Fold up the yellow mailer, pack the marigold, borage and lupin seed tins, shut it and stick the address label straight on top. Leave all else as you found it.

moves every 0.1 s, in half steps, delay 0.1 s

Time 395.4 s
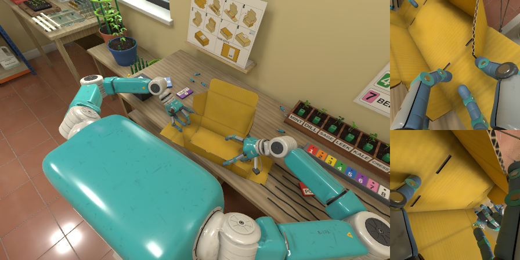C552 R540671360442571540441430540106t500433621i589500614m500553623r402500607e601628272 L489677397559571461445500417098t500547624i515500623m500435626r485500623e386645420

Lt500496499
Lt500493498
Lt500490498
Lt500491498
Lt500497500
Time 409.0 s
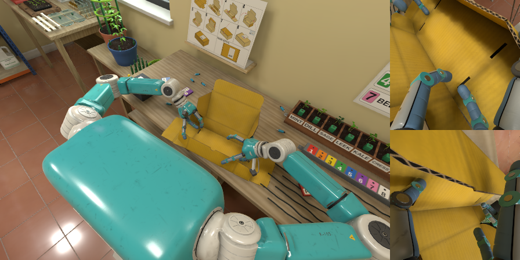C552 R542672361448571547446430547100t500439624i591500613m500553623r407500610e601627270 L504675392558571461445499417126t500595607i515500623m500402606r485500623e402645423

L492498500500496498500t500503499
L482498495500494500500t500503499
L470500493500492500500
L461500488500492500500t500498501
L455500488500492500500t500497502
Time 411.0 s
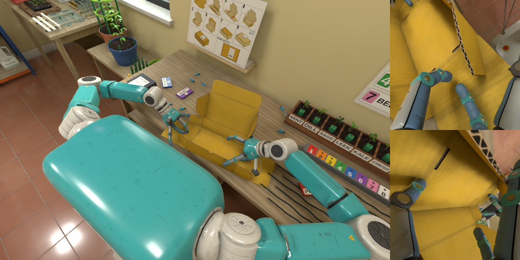C552 R542671360445571543443430543100t500439625i595500610m500553623r407500610e601627271 L487681389562571467453500412126t500598606i515500623m500405609r490500622e383645419

R506506492498486500500t500483494i506500494 Lm500495496r482500506
R506506492500486500500t500482493 Lr482500505
R506508494500486500500 Lm500495496
R506508494500486500500
R506508494500488500500 Lm500501500r484500504
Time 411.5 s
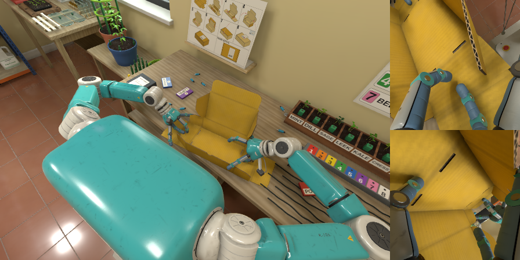C552 R543671358439571536439429536103t500436623i599500606m500553623r407500610e601629271 L487681389562571467453500412126t500598606i515500623m500399604r488500623e383645419

R504510494500490500500 Lm500502502
R502512496 Lm500503503
Lm500501501r484500504
Lm500502502
Lm500503502
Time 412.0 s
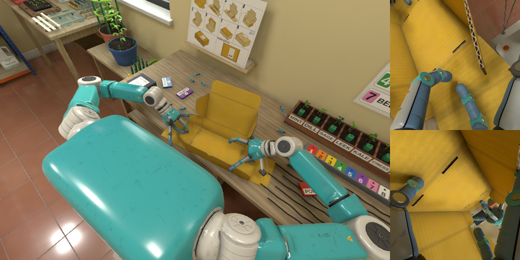C552 R544671358438571535438429534102t500436623i599500606m500553623r406500610e601629271 L487681389562571467453501412126t500598606i515500623m500402606r489500622e383645419

Lm500503502r483500505
Lm500504502r482500505
R500512498500496500500 Lt500496504m500505504
Lt500484512m500513509
Rt500495500i501500499 Lt500475516m500517510r481500505
Rt500499501 Lt500477513m500517510
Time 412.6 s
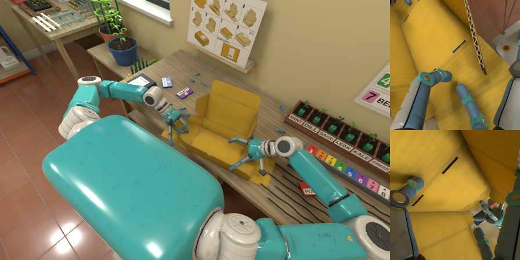C552 R544671358438571534438429534102t500437623i599500606m500553623r406500610e601629271 L487681388562571467453501412126t500589614i515500623m500411613r488500622e383645419

Rt500502502 Lt500477509m500518508
Rt500501502 Lt500480505m500519507
Lt500483502m500519506
Rt500495500 Lt500485500m500519505
Lt500487498m500519503
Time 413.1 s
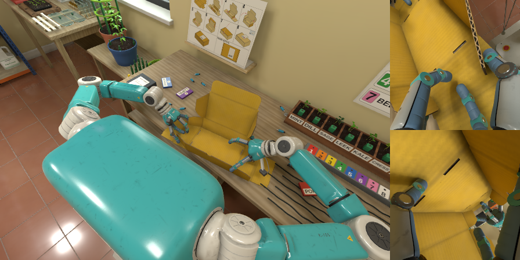C552 R544672357439571534437430534098t500441626i600500605m500553623r407500610e601629271 L487681388562571467453501412112t500558626i515500623m500433623r488500622e383645419

Lt500486497m500519502
hold
hold
Rt500488496
Rt500479492
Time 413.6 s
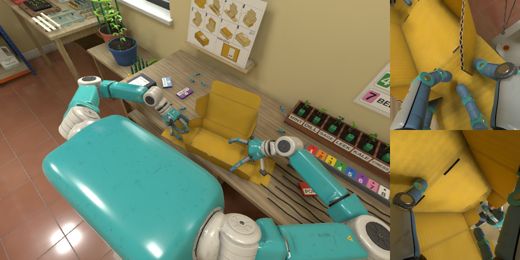C552 R544672357439572534437430534098t500441626i600500605m500553623r407500610e601629271 L487681388562571467453501412076t500541623i515500623m500452626r488500622e383645419

Rt500475489
Rt500474489
Rt500475489 L500508500
Rt500478491 L504506500498502500500
L510504496
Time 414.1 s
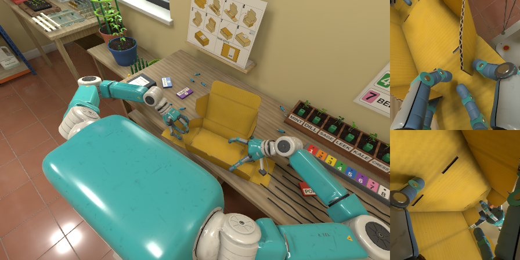C552 R544671358438570534438429534102t500437623i600500605m500553623r407500610e601630271 L487681388562571467453500412075t500541622i515500623m500453627r488500622e383645419

L520502493500502500500
L531504485
L537504480498502498500
L539502478
L541498476496500496500
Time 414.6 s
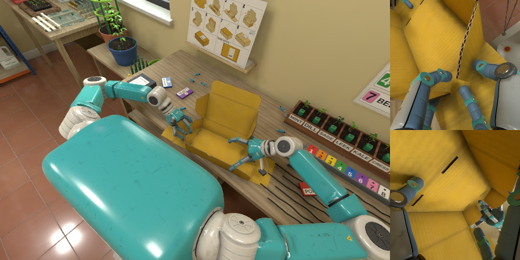C552 R544671358438570535438429534103t500436622i600500605m500553623r407500610e601630271 L492680386562571466452500412073t500541622i515500623m500455626r481500624e389647420

L547498474t500503501r506500498
L551498472496500496500t500507502r513500496
L553498472t500508502
L551496472498500496500t500507501
L541494480t500504500
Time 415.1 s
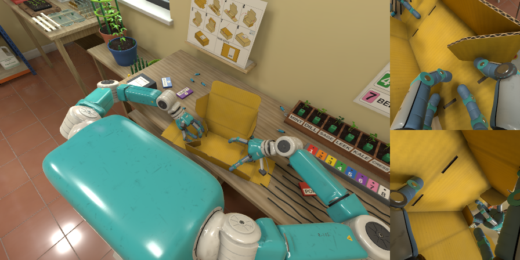C552 R544671358438571534438429534103t500436622i600500605m500553623r407500610e601629271 L504680380563569465452500413076t500545624i515500623m500456626r488500622e402652421

L527496485t500499499
L514498493
L502498500
L486498509
L469498517
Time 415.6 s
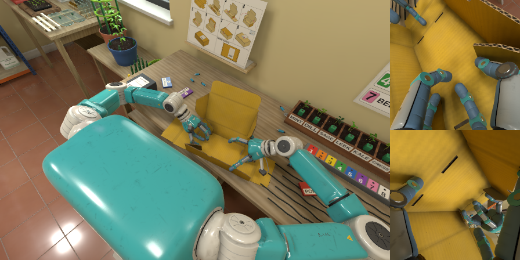C552 R544671358438571534438429534103t500436622i600500605m500553623r407500610e601629271 L510679378564568465452500412076t500545623i515500623m500456627r491500621e408653420

L451496526
L440494533502500502500
L436490537502500504500t500496500
L438484535504500508500t500497500m500501499
L438468533507500514500
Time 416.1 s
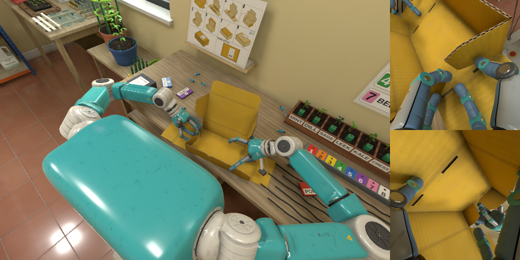C552 R544671358438571534438429534103t500436622i600500605m500553623r407500610e601629271 L495678386562570466452500412074t500544623i515500623m500456627r491500621e391646421

L442458531511502521500
L457460526511502521500
L471470517509500516500
L486484507
L496494502
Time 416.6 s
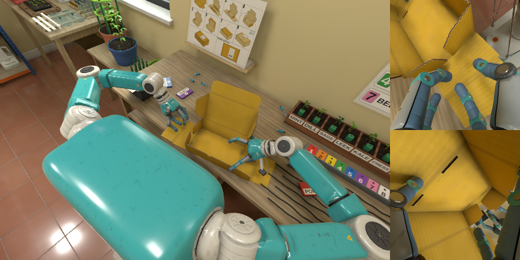C552 R544671358438571534438429534103t500436622i600500605m500553623r407500610e601629271 L483670392551581472452500413072t500543623i515500623m500458626r491500621e386634422

hold
hold
hold
L496498502496488508500t500496496i526500506m500503494r476500508
L492498504489474516500t500491492i578500488m500512485r424500496e504484502
L488498505481456525500t500489489i577500484r416500486
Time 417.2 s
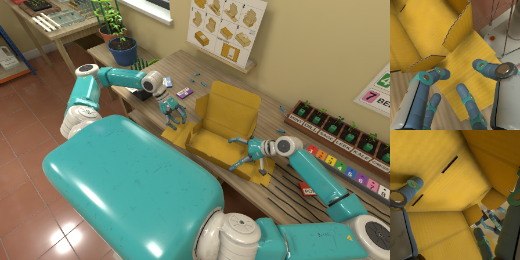C552 R544671358438571534438429534103t500436622i600500605m500553623r407500610e601629271 L481669393548584474460494408062t500538620i540500629m500463620r468500629e386632423

L484498507476438535500t500489491i556500479m500509491
L480498509476430539500t500493497i523500486m500501501
L480498509476426537500t500493498i505500497m500512497r493500495
L480498509480424535500t500505502i503500497m500503499r496500496
L480498509482422533500t500500498m500501498r498500498
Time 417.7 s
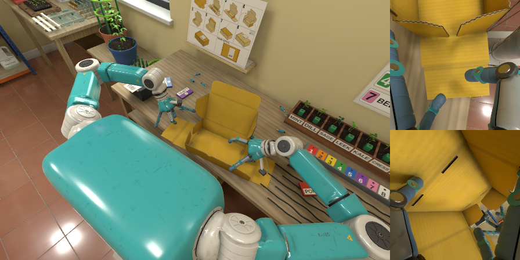C552 R544671358438571534438429534103t500436622i600500605m500553623r407500610e601629271 L476669396535591480521472407038t500526613i595500610m500474612r406500611e388628424

L480500509484420533500t500501500i501500499m500507496r499500499
L480502509489422531500t500490496i499500501m500517490r501500501
L482514509493434526500t500498499i503500497m500499500r497500498
L484532509495450518500m500493503
L488546505498470510500i503500497
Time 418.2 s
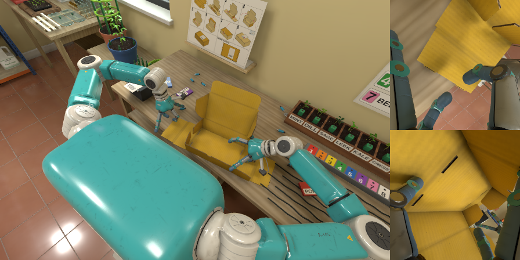C552 R544671358438571534438429534103t500436622i600500605m500553623r407500610e601629271 L470673399519598489583478449032t500525611i593500611m500480609r406500611e391626425

L494554504i503500497r497500497
L498548500500498500500m500497501
L502536498e502516498
L504526496r498500498
L506518498
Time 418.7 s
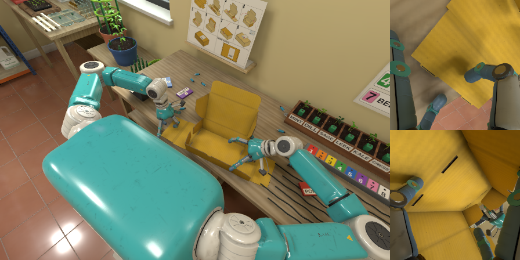C552 R544671358438571534438429534103t500436622i600500605m500553623r407500610e601629271 L469684399518598490586479453039t500526611i592500612m500474611r406500611e390631424

L504512498
L504508498
Lm500498503
L502506498
Lm500498504
Lm500498505
L504506496498500500500m500497505
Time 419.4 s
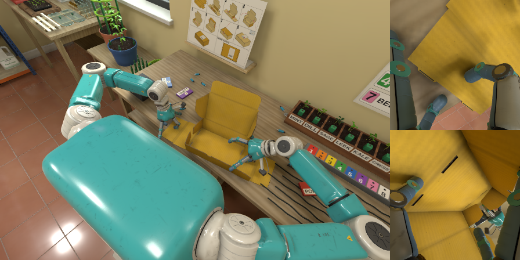C552 R544671358438571534438429534103t500436622i600500605m500553623r407500610e601629271 L470686399518598491586480453038t500526611i592500612m500475608r406500611e391632424

L506504494502500504500m500496505
L510502492504500508500m500496506
L512500491504502510500
L512500491504502508500
L512502491500500500500
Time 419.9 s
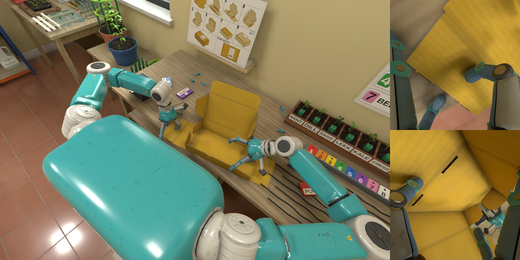C552 R544671358438571534438429534103t500436622i600500605m500553623r407500610e601629271 L471686398512599494587486453041t500526611i592500612m500472612r406500611e397632425

L510500492494500490500
L506498494487500479500
L504496496483500471500m500501501
L504496496482500467500
L504496496482500467500m500503501
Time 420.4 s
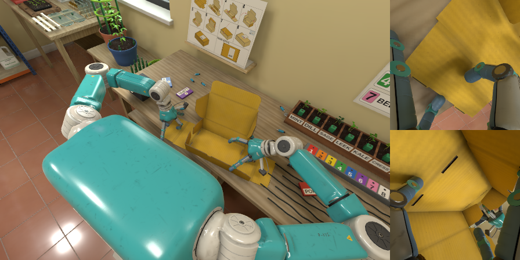C552 R544671358438571534438429534103t500436622i600500605m500553623r407500610e601629271 L473684397525596487584471454043t500526611i592500612m500470613r406500611e389633423

L506496496481500469500m500504501
L506496496483500471500m500505500
L508496494487500477500m500507499
L510494492491502484500m500508499
L512492491494502492500m500510498
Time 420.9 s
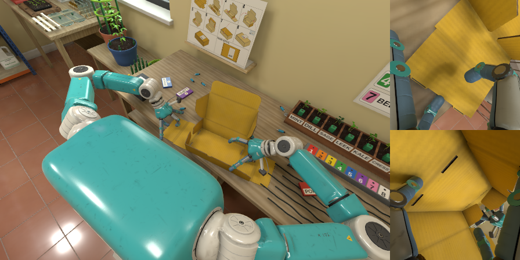C552 R544671358438571534438429534104t500435622i600500605m500553623r407500610e601629271 L473682397544587477576450459045t500526611i592500612m500468613r406500611e379634420

L514486491m500511498
L516476491m500513497
L518468491m500514496
R496512498 L523460487500500498500m500515495r497500497
Rt500502503 L529454483m500516495
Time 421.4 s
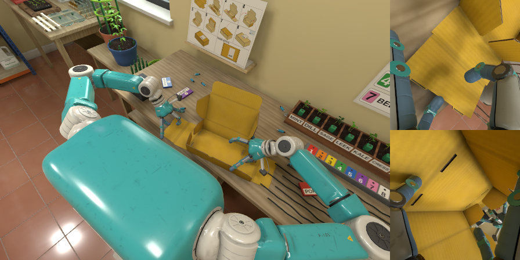C552 R545671358439571535438430535105t500434621i600500605m500553623r407500610e601629270 L475677396546585475575448460045t500526611i592500612m500468613r406500611e381632421

Rt500510505 L535450480m500515496
Rt500513506 L539448478r498500498
Rt500514505 L541448476e553482517
Rt500506503i499500502 L543448474m500502500
Rt500489498i497500503 L549456470m500499501r498500498
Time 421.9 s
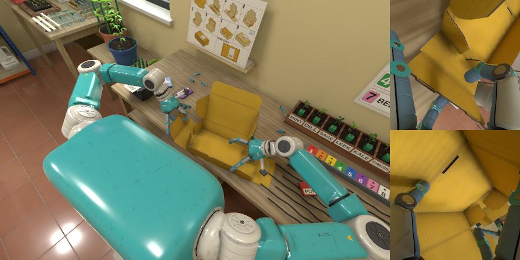C552 R544672358439571534438430534093t500446627i602500603m500553623r406500610e601629271 L484665391546585475575447460031t500526611i592500612m500482609r407500611e391629425

L556464469m500498501
L560472465m500496501
Rt500475490 L558480467m500495502r498500498
Rt500471489 L539488476500502500500m500495502
Rt500471488 L519496487m500495502r498500498
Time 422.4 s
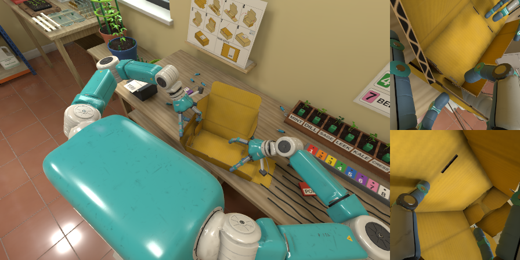C552 R544672358438570534438429534095t500443626i601500604m500553623r406500609e601630271 L499656383547585475575447460034t500526611i592500612m500478609r408500612e411626427

Rt500472488 L506498494m500496502r498500498
Ri499500501 L500498498i502500498m500496502r498500498
Rt500476490 L488500505i501500500m500497502
L471502515i501500499
L451502528i504500497r495500496
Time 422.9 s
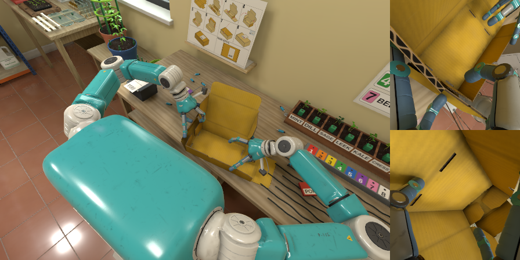C552 R544671358438570534439429534102t500437623i600500605m500553623r407500610e601630271 L500656382546585475575447459040t500526611i592500612m500473611r410500614e413626427

L432500539
L426486541r496500497
L428472539i501500499r497500497
L438470533500500500500m500501499r498500498
L453478526i502500498m500502499r498500498
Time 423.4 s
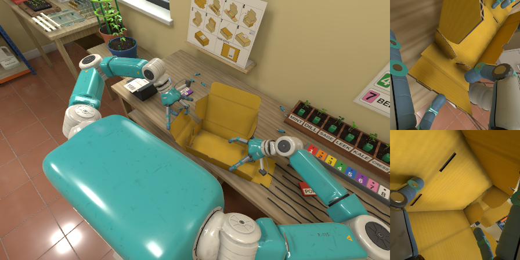C552 R544671358438570534439429534102t500436622i600500605m500553623r407500610e601630271 L481653392547585475574447459041t500526611i595500610m500472612r406500610e387622424

L473486515
hold
hold
hold
Rt500503503i491500508r506500506
Rt500508505i486500511
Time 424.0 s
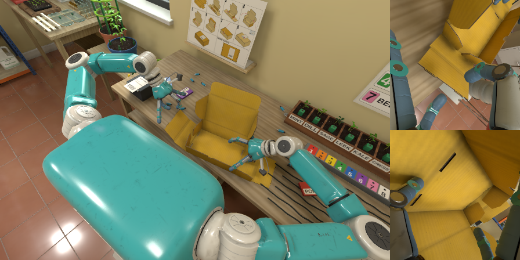C552 R544671358438570534439429534102t500437622i600500605m500553623r407500610e601630271 L476651395547585475575447459039t500526611i595500610m500473611r404500609e383621423

Rt500513505i484500512r506500506
Rt500508504i483500512r511500508
Rt500493499i483500511
Rt500486497
Rt500487496
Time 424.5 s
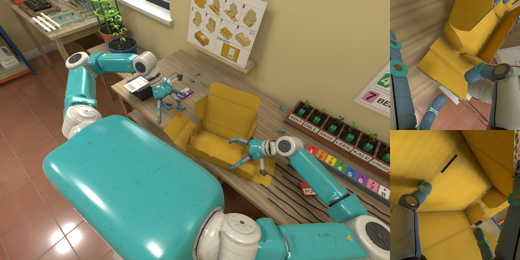C552 R544671357438571534438429534093t500446628i591500612m500553623r407500611e601630271 L476650395546585475575447459039t500526611i595500610m500473611r404500609e383621423

Rt500490496i502500499
Rt500479492i504500497
Rt500476490i505500496
Rt500475489i503500498
Rt500475489i501500500
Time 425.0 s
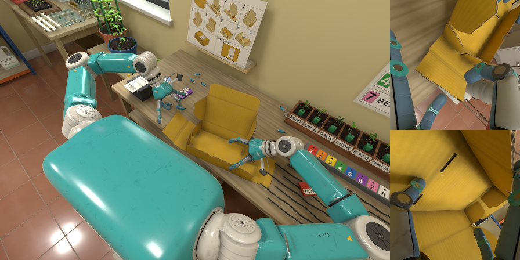C552 R544671358438570534438429534101t500438624i594500610m500553623r409500613e601629271 L476650395546585475575447459039t500526611i595500610m500473611r404500609e383621423

Rt500477489i498500502
Rt500480491i494500505 Lt500501501
Lt500506506i499500501m500495505r503500503
Rt500499503 Lt500517511i492500506m500480512r510500508
Rt500502505i497500502 Lt500535512i483500510m500469512r518500512
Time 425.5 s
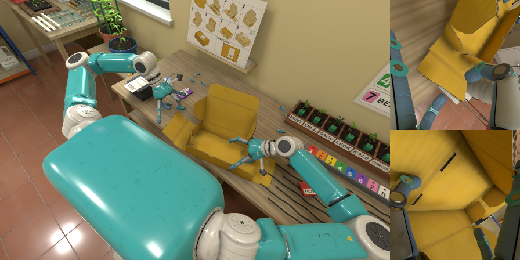C552 R544671358438570535438429534106t500433620i594500610m500553623r409500613e601629271 L476651395546585475575447459042t500528613i594500610m500473612r404500609e383621423

Rt500504506i496500503 Lt500536507i480500511m500464507r520500512
Rt500500504 Lt500527502i485500508m500474502r515500508
Rt500496501 Lt500515498m500482498
Rt500489497
hold
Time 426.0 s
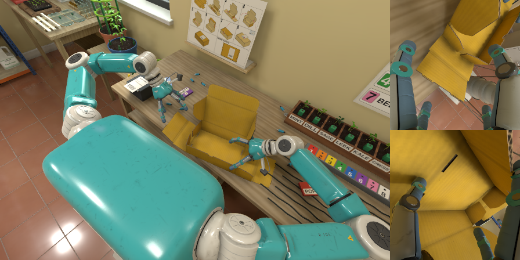C552 R545671357439572533437431534101t500438628i592500612m500553623r412500615e601629271 L476650395546585475575447459126t500570624i574500623m500430624r426500623e383621423

L498500500t500497500i495500500m500504500r505500500
L492504502504508494500t500487500i488500500m500512500r513500500
L482510503509516488500i489500500m500512500e465500486
L468518502515528483500t500490500i490500500m500511500r511500500e443500477
Re500508500 L458524504519538479500t500494500i490500500m500511500r511500500e432500465
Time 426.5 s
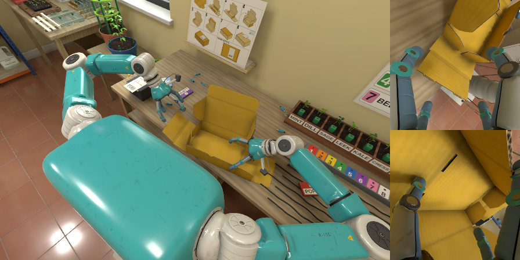C552 R545671357439572533437431534101t500437627i592500612m500553623r412500615e601629271 L474652395549584475570445453110t500561623i563500624m500438623r437500623e379621421

L454526506523542475500t500496500i489500500m500512500r511500500
L454526506523540473500t500496500i490500500m500511500r511500500
L454530504525540473500t500495500i489500500m500509500r511500500
L456528506525538473500t500493500i496500500m500505500r504500500
L470526503517528479500t500492500i496500500m500504500r505500500
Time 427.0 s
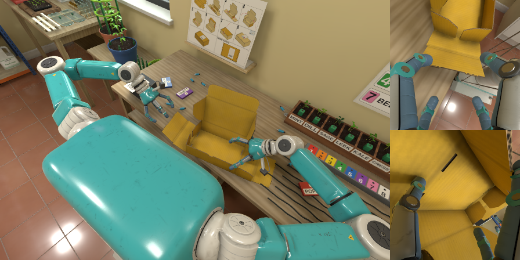C552 R545671357439572534437431534102t500437627i592500612m500553623r412500615e601628271 L461660396558577472530448420085t500553623i547500624m500454623r454500623e357617407

L484526501509516484500t500495500i500500499m500501500r501500500
L496526500503508488500t500495500i486500498m500514498r514500498
L502524498498502490500t500500499i497500500m500501500r501500500
L504524498496500492500t500495499i493500499m500506499r507500499
L506524498496500492500t500498500i504500501m500494501r495500501
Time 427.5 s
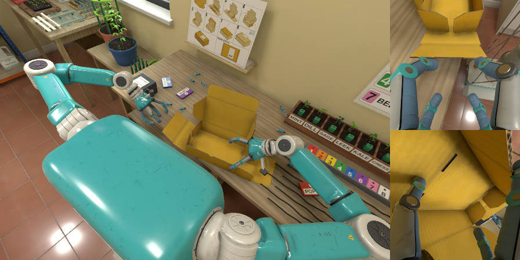C552 R545671357439572534437431534102t500437627i592500612m500553623r412500615e601628271 L458667396564570469514450415069t500545623i539500623m500463623r462500623e353618404

L506524496496500492500i503500500m500496500r496500500
L506524496496500494500
L510522496496500494500r498500500
L514518495496500494500
L521512489
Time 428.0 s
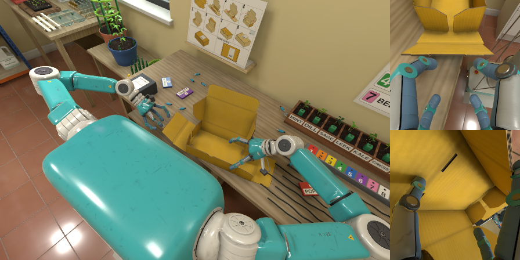C552 R545671357439572534437431534102t500437627i592500612m500553623r412500615e601628271 L460673395569565467510446416072t500543623i542500623m500458623r457500623e353626404

L529506485
L533500484500500498500e525522519
L535494484498500496500e527518519
L535488484498500496500e527522517
L535484484498500496500
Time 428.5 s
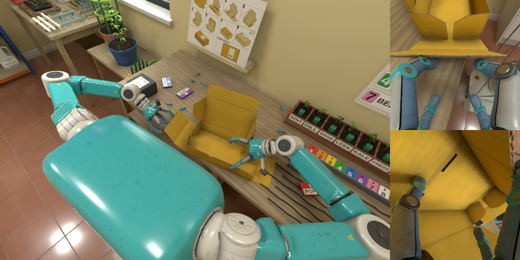C552 R545671357439572534437431534102t500437627i593500611m500553623r412500615e601628271 L469675391571561466508444417072t500543623i543500623m500457623r457500623e360634409

L535482482496500494500i501500500
L535480482
L537480484498500496500
L539480486
L539480488
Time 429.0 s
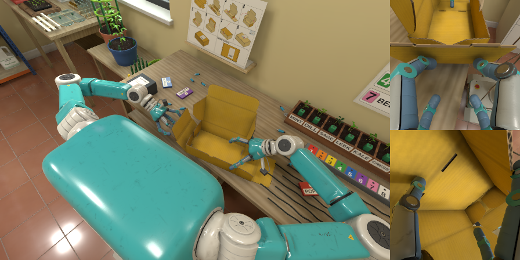C552 R545671357439572534437431534102t500437627i593500611m500553623r412500615e601628271 L479670386574558464506442419072t500543623i543500623m500457623r457500623e369640414

L541482488
L543486488
L539490490
L530492491
L522494493
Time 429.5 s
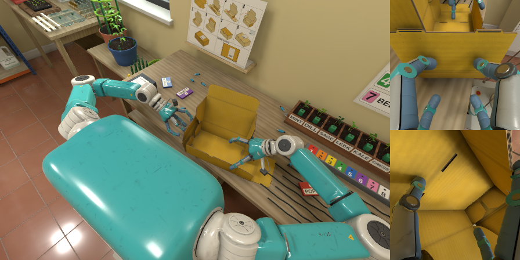C552 R545671357439572534437431534102t500437627i592500612m500553623r412500615e601628271 L488667384574557464506442419072t500543623i543500623m500457623r457500623e379644418

L512496497
hold
hold
L510500498500500502500t500501500
L518500497502500504500
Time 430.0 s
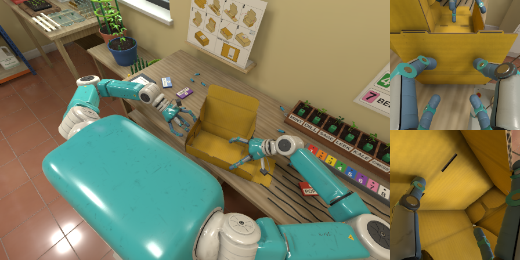C552 R545671357439572534437430534102t500437627i592500612m500553623r412500615e601628271 L491666383574557464505442419072t500543623i543500623m500457623r457500623e383645419

L528502495504500508500
L538504494505498512500i500500501
L540506494509498520500
L534506494515500529500i504500501
L530508495516500535500i508500502
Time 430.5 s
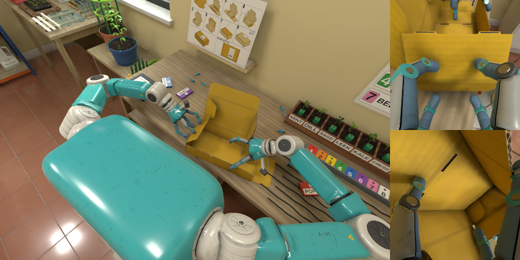C552 R545671357439572534437431535102t500437627i592500612m500553623r412500615e601628271 L498666382568565467510446416073t500544623i537500622m500457623r457500623e394645422

L526508497518500539500i508500502
L518508499520500543500t500499500i506500501
L514510501522500545500i504500501
L510510502522500543500i503500500
L508512504520500541500
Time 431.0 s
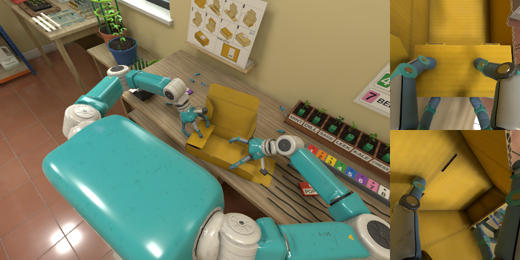C552 R545671357439572533437431535102t500437627i592500612m500553623r411500614e601628271 L503669382537591483527472408072t500543623i544500624m500457623r457500623e424632425

L506516506516500537500
L502520504513500531500i501500500
L498522504509500522500i499500500
L496522504505500514500
L494524504504500508500i498500500
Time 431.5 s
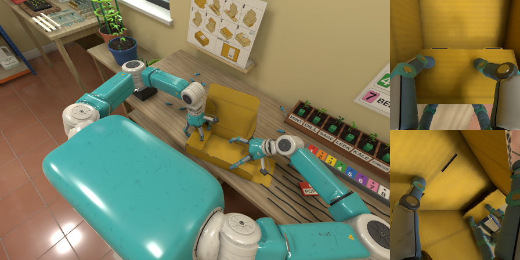C552 R545671357439572533437430535102t500437627i592500612m500553623r411500614e601628271 L503675383511599495532492406072t500543623i546500624m500457623r457500623e436628422

L494526504
L496524504i497500499
L496516504
hold
L500502500i498500500
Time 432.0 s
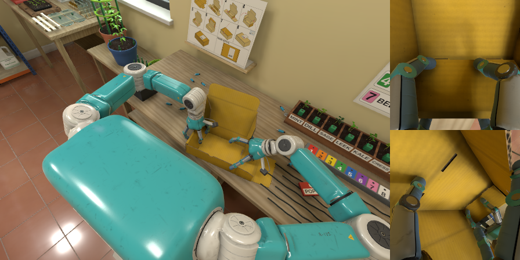C552 R545671357439572533437431535102t500437627i592500612m500553623r411500615e601628271 L502680384508600496532494406073t500543623i544500623m500457623r457500623e436630422

L500500500
hold
Li499500500m500504500r504500500
Lm500505500r505500500
L500498502i500500501r505500500
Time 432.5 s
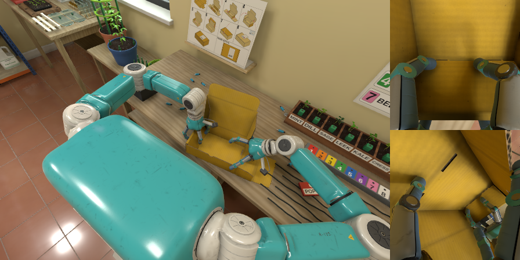C552 R545671357439572533437431535102t500437627i592500612m500553623r411500615e601628271 L502680384508600496532494406070t500543623i544500623m500460623r459500623e436630422

Lm500505500r505500500
Lm500505500r505500500
Lm500505500r505500500
Lm500505500r505500500
Li500500499m500505500r505500500
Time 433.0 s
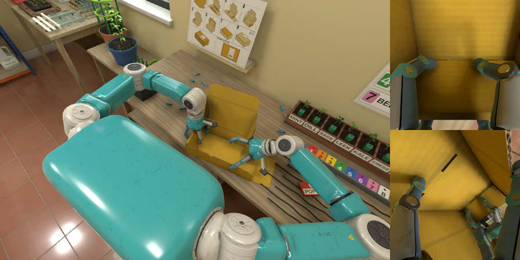C552 R545671357439572533437430535102t500437627i592500612m500553623r411500615e601628271 L502680384508600496532494405064t500543623i544500624m500466623r466500623e436630422

Lm500505500r505500500
Lm500505500r505500500
Lm500505500r505500500
Lm500505500r505500500
Lm500505500r505500500
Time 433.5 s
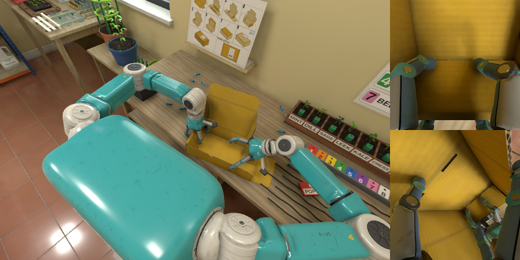C552 R545671357439572533437430535102t500437627i592500612m500553623r411500615e601628271 L502680384508600496532494405058t500543623i544500623m500472623r472500623e436630422

Lm500505500r505500500
Lm500505500r505500500
Lm500505500r505500500
Lm500503500r503500500
Lt500487498i481500497m500516492r517500492
Lt500474492i463500488m500531480r531500479
